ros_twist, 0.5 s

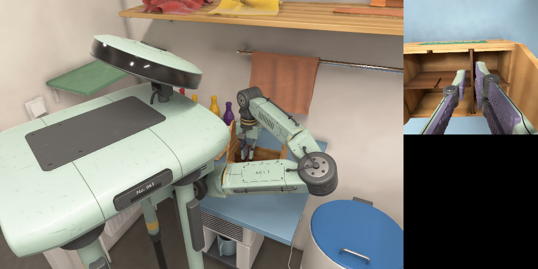R 517 48 108, 0 0 -100, -40 92 0, 14. Base. Camera -157 -571 817, 49 67 -56, 78 -63 -6

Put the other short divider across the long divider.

twist: {linear: {x: 0.105, y: 0.039, z: 0.088}, angular: {x: 0.00, y: 0.00, z: -0.67}}
gripper: {position: 0.014}
cmd_vel: {linear: {x: 0.000, y: 0.000}, angular: {z: 0.000}}
